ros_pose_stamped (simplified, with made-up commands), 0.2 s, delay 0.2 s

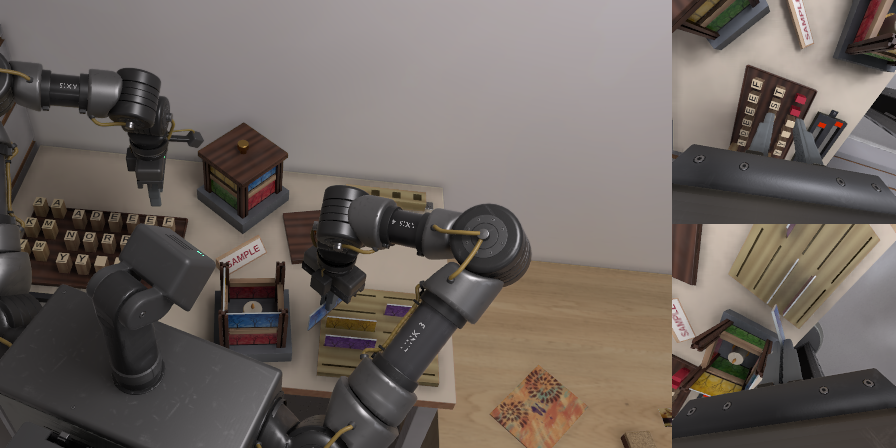R 413 -154 169, -1 2 -100, -35 -94 -1, 2. L 490 250 201, 0 0 -100, -90 -43 0, 28. Base. Camera -323 -337 1266, 63 16 -76, 35 -93 10
right_pose: {position: {x: 0.4128, y: -0.1537, z: 0.1689}, orientation: {x: -0.984, y: 0.180, z: 0.005, w: 0.008}}
right_gripper: {position: 0.0018}
left_pose: {position: {x: 0.4900, y: 0.2496, z: 0.2009}, orientation: {x: -0.847, y: 0.532, z: 0.002, w: 0.000}}
left_gripper: {position: 0.0278}
base: {forward: 0.0000, left: 0.0000, turn_left: 0.000}

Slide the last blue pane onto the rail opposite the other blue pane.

right_pose: {position: {x: 0.4188, y: -0.1305, z: 0.1785}, orientation: {x: -1.000, y: 0.021, z: 0.005, w: 0.013}}
right_gripper: {position: 0.0000}
left_pose: {position: {x: 0.4901, y: 0.2494, z: 0.2006}, orientation: {x: -0.847, y: 0.532, z: 0.002, w: 0.000}}
